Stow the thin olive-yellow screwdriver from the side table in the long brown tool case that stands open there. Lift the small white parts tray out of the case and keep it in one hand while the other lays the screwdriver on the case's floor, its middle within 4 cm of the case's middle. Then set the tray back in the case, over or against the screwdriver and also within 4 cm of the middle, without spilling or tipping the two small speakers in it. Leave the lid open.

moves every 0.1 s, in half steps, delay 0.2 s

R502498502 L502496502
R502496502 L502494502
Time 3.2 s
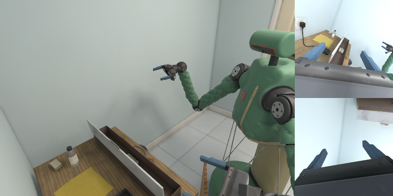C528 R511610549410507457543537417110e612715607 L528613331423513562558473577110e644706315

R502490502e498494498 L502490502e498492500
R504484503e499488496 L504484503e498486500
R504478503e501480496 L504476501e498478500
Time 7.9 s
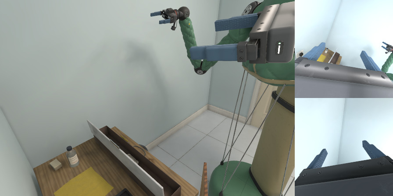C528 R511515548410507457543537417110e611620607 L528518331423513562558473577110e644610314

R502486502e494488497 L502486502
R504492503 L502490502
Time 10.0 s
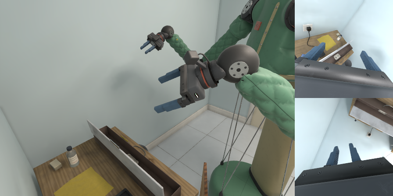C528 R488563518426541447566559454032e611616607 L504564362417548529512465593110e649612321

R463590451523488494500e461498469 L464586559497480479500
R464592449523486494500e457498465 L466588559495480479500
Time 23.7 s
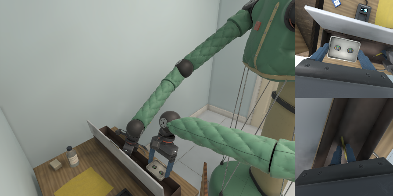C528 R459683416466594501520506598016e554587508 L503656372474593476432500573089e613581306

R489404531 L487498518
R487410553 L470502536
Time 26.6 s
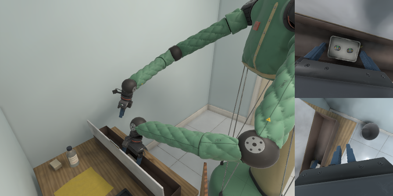C528 R449652475467594501520506598016e550576569 L466684410471594481432493573106e584605348

L502432502
L503414505
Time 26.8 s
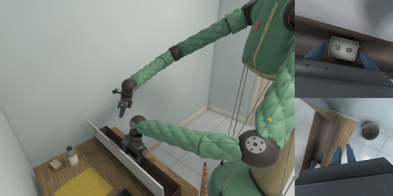C528 R449653475467594501520506598016e550576569 L466680410471594481432493573106e584605348

L509404510
L521410520e481478491
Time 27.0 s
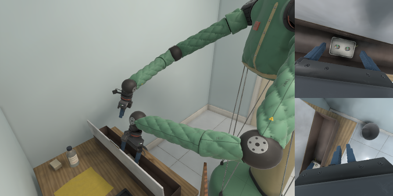C528 R449653475467594501520506598016e550576569 L466673410470594481432493573106e583603346

L535428532
L538450537
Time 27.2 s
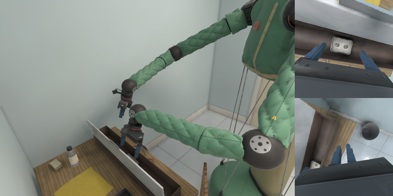C528 R449653475467594501520506598016e550576569 L467663411470594481432493573106e583600343

L535462532
L528474527
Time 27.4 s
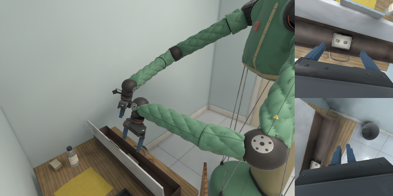C528 R449653475467594501520506598016e550577569 L471656414470594481432493573106e582598341

L519482517
L513490510
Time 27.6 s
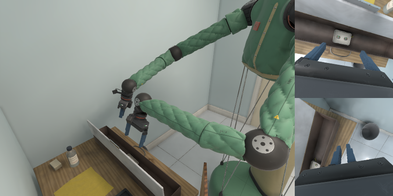C528 R449653475467594501520506598016e550577569 L474653418470594481432493573106e583598341

hold
hold
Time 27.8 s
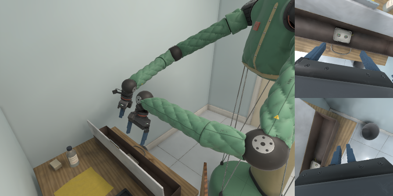C528 R449653475467594501520506598016e550577569 L475652419470594481432493573106e583598341

L502496502
hold
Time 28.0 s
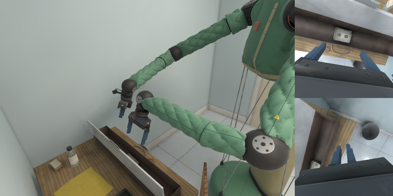C528 R449653475467594501520506598016e550577569 L476652419471594481432493573106e583598341

hold
hold
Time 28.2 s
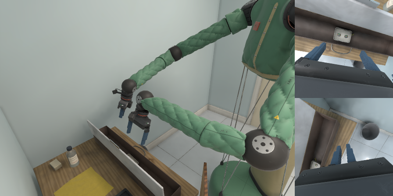C528 R449653475467594501520506598016e550577569 L476652419471594481432493573106e583598341

hold
hold
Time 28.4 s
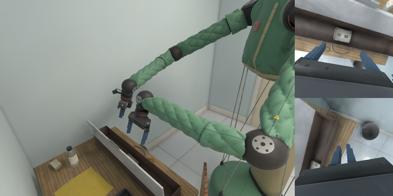C528 R449653475467594501520506598016e550577569 L476652419471594481432493573106e583598341

hold
hold
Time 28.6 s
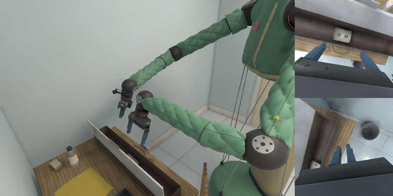C528 R449653475467594501520506598016e550577569 L476652419471594481432493573106e583598341

done
